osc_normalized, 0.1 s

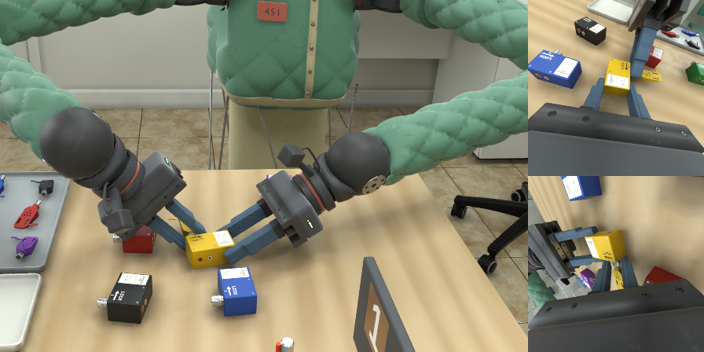R 866 -178 823, -19 64 -75, 21 -71 -67, 18. L 881 -123 820, 25 -83 -50, -96 -28 0, 40. Camera 1658 -117 1337, -88 4 -47, 2 100 4

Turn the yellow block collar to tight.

[0.000, 0.000, -0.004, -0.024, -0.005, 0.001, 0.99, 0.000, 0.000, 0.000, 0.000, 0.000, 0.000, 1.00]
